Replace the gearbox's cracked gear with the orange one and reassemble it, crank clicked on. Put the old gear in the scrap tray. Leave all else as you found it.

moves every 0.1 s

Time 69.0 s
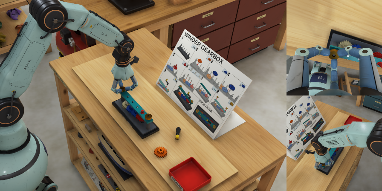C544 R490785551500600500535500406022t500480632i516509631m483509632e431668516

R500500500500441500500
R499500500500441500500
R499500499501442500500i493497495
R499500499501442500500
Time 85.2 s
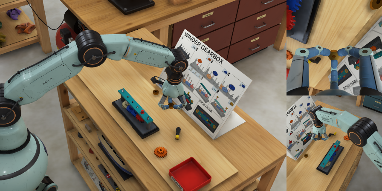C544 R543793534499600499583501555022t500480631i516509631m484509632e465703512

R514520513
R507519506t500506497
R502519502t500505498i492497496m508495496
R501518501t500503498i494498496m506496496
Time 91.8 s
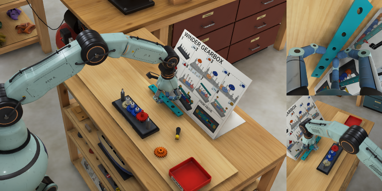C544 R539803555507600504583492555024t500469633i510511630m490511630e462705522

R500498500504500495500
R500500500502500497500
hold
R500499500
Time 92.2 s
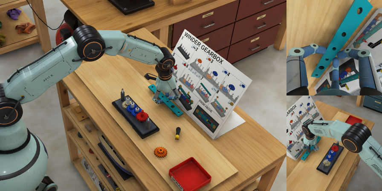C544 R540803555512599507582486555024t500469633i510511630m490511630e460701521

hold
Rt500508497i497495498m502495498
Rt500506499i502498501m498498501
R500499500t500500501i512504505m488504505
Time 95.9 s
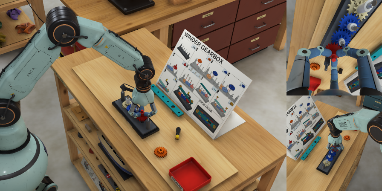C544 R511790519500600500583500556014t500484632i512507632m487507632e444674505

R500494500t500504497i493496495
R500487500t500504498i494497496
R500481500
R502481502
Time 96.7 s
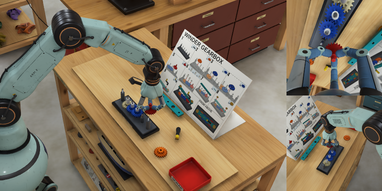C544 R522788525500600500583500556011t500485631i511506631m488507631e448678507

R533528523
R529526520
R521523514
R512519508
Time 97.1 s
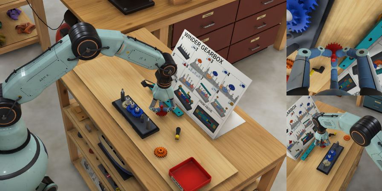C544 R532797532499600499583501556011t500485631i511506631m488507631e459693512

R505516504
R501513502
R500508500
hold
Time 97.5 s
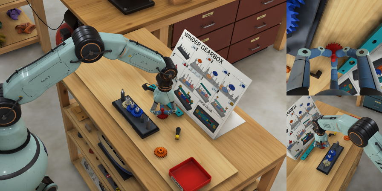C544 R533803533500600500583500556011t500485631i511506631m488507631e461697513

hold
R499500500500501500500
hold
hold
R501499500t500503499i496498498m504498498
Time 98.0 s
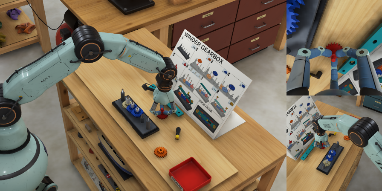C544 R533803533500600500584500555011t500485631i511506631m488507631e461696513

R501498500t500501499i499499499m501499499
Rt500499500i501500500m499500500
R500497500t500497500i503502500m497502500
R500492500t500495500i504502500m496502500
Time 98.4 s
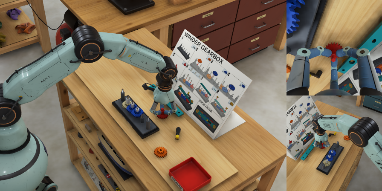C544 R533802533500600500584500555015t500483632i512507632m487507632e461696513

R500485500
R500479500t500498500i504502500m497502500
R498477500t500496500i506504500m495503500
R489477497t500495501i507504501m494504501
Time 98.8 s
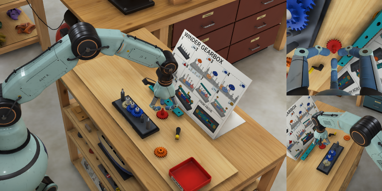C544 R533794533500600500584500555025t500479632i517510632m483510632e458692512

R477479494
R464480490
R454482488t500499500i501501500
R453485488
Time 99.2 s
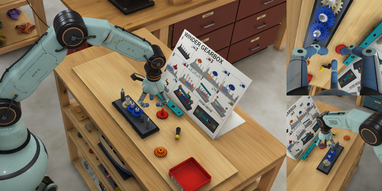C544 R521786530501600500584499555035t500475633i522512633m478513633e446677509

R459490490
R474501493
R487512496
R496518499
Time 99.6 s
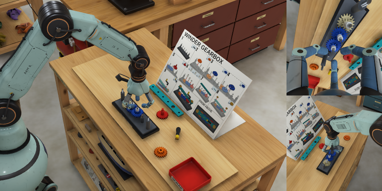C544 R506785527501600500584499555035t500474632i522513633m478513633e439670507

R499520500
R500519500
R500516500
R500510500
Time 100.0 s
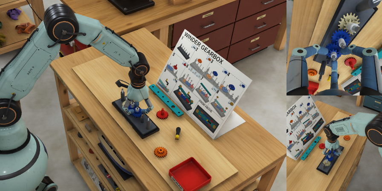C544 R506792527500600500584500555035t500474632i522513633m478513633e442674509

hold
hold
R500500500t500505500i496498500m504497500
R500501500
R500502500t500505500i496497500m505497500
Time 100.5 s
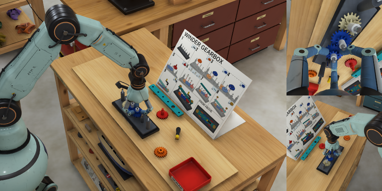C544 R506794527500600500584500555031t500477632i521512633m480512633e443674509

R500502500t500503500i496497500m505498500
R500502500t500498500i499500499m501500499
R500501500t500500499i497499498m504498497
R500495500t500503498i495497497m506496496
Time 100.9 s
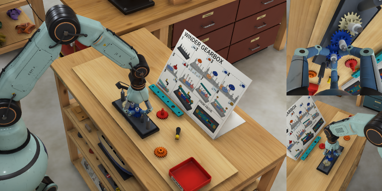C544 R506795527500600500584500555026t500478632i518510632m482510632e443674509

R500487500t500503498m505497497
R499479500t500501499i497498498m504498498
R499476500i497499498
R500475500
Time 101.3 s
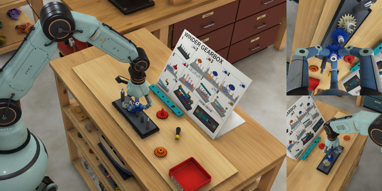C544 R506787527500600500584500555025t500479632i517509632m482510632e439671508

R501478502
R509491511
R518506521
R525521529i497499499
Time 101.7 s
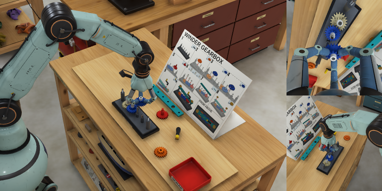C544 R511784533500600500584500555025t500478632i517509632m483510632e440672509

R528530533t500502499
R527532533t500503499i496499498m505498497
R524530529i495498498
R518526522i495498497m506497497
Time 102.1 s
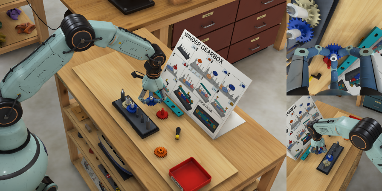C544 R522797546499600499584501555024t500479632i517510632m483510632e453688517

R511522513
R505518506
R502515502i496498498m504498498
R500508500t500502499i498499499m503498499
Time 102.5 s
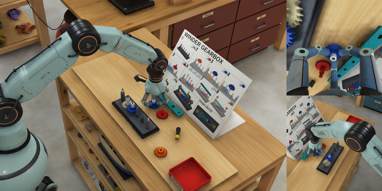C544 R525804548500600500584500555024t500479632i517510631m483510632e457695520

hold
R500500500i497499499
Rm504498498
hold
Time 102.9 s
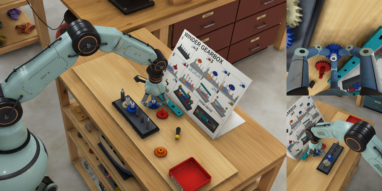C544 R524805548500600500584500555025t500479632i517510632m483510632e457695520

R500501500
hold
R500501500
hold
hold
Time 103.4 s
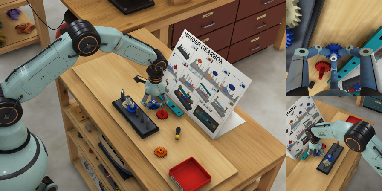C544 R524805548500600500584500555025t500479632i517510632m483510632e457695520

Rt500501499i498499498m503499498
R500499500t500501500i499500500m501500500
R500498500t500499500i501501500m499500500
R500497500t500497500i503502500m497501500
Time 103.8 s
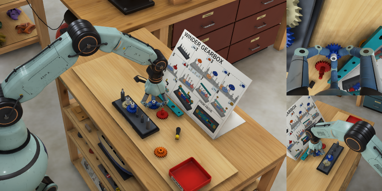C544 R524805548500600500584500555026t500478632i518510632m482510633e457695520

R500492500t500496500m497501500
R500486500
R500480500t500499500i502501500m498502500
R499477499t500499501m498502500
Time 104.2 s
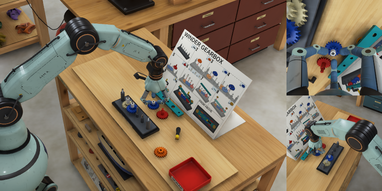C544 R524800548500600500584500555032t500475632i521512632m479511633e455692519

R495477497i502501501
R489478493
R478479486
R467480480
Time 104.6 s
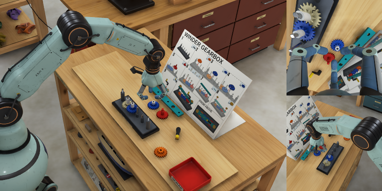C544 R519789545501600500584499555036t500474633i522513633m478513633e449683516

R461481477
R461484477
R469493482
R479503488
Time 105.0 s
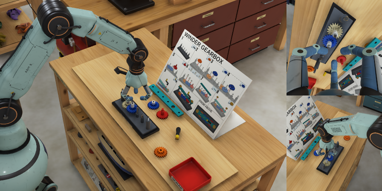C544 R503783536501600500584499555036t500474633i522513633m478513633e437670510

R490512494
R497518498
R500521500
R500520501
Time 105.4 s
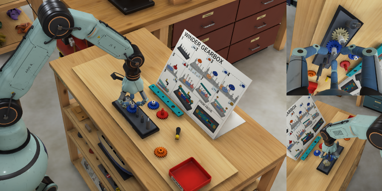C544 R501790534500600500584500555036t500474633i522513633m478513633e438671511

R500518501
R500515500
R500508500
R500502500
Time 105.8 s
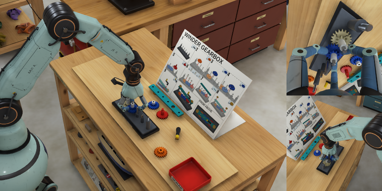C544 R501796535500600500584500555036t500474633i522513633m478513633e441674512

hold
hold
R500501500t500506500i495498500m504497500
hold
R500502500t500505500i495497500m505497500
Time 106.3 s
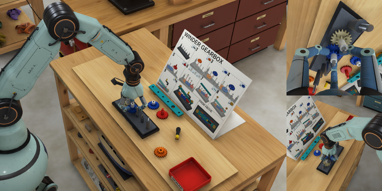C544 R501797535500600500584500555027t500479633i519511633m481511633e441674512

Rt500504500i495497500m505498500
R500502500t500499499i499499499m502499499
R500501500t500501498i496498497m504498497
R500494500t500503497i494497495m506496495
R500485500t500503498i495498497m505497497
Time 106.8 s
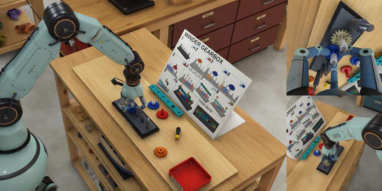C544 R501796535500600500584500555024t500479632i517510632m482510632e441674512

R499478500t500502499i497498499m503498499
R499475500m503499499
R500474501
R501475502i497498498m504498498
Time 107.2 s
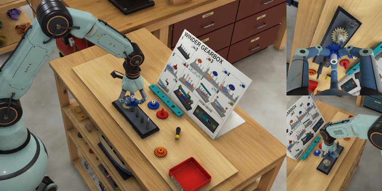C544 R501787535500600500584500555025t500479632i517510632m482510632e436669510

R505484511
R511496522
R518510534
R522521543
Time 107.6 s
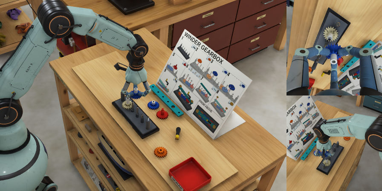C544 R505783544500600500584500555025t500479632i517510632m482510632e439673514

R522526545
R520526541i496498497m504497497
R515524530t500503498i495498497m505497496
R509521518
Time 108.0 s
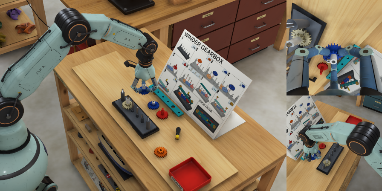C544 R514794561499600499584501555024t500479632i517509632m482509632e448687524

R504520508m505497497
R501519502i496498498m504498498
R500518500t500502499i497499499m503498499
R500516500
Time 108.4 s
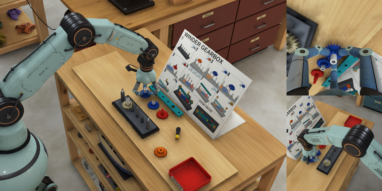C544 R515802563500600500584500555024t500479632i517510632m482509632e451692527

R500509500
hold
R500500500
hold
hold
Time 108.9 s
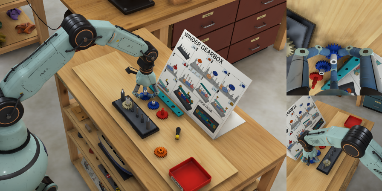C544 R515805563500600500584500555025t500479632i517510632m482509632e452694527

hold
R500501500
hold
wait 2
Rt500501499i499499499m502499499
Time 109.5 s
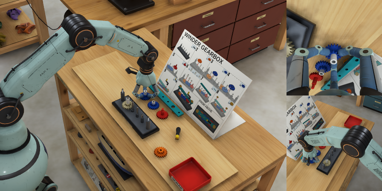C544 R515805563500600500584500555025t500479632i517510632m482509632e452694527

R500499500t500500501i499500500m501500500
R500498500t500498500i502501500m498501500
R500497500t500496500i503502500m497502500
R500492500
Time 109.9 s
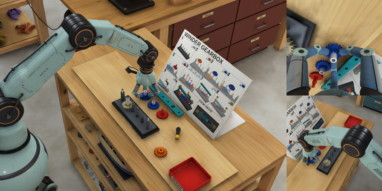C544 R515804563500600500584500555029t500477632i519511632m480510632e452693527

R500486500t500498500i502502500
R500480500i502501500m499501500
R499477499t500502500i500500501m501500500
R494477493t500504499i497498499m503499499
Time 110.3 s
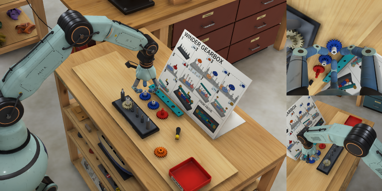C544 R515796563500600500584500555033t500475632i521512632m479511632e449689525

R488479486t500504500i497498500m504499500
R478480476t500501500i498499499m502499499
R470480469t500501501i499499501m501500501
R467482466t500501499i498499499m502499499
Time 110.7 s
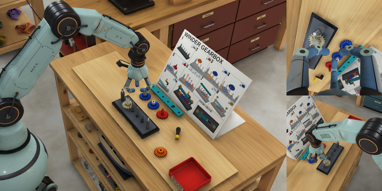C544 R504786551501600501584499555026t500479632i518510632m482511632e441677519

R470486468t500499500i500500501m499500500
R479496477t500502499i497498499m503498499
R487507487t500500501i500500501m500500501
R494515494
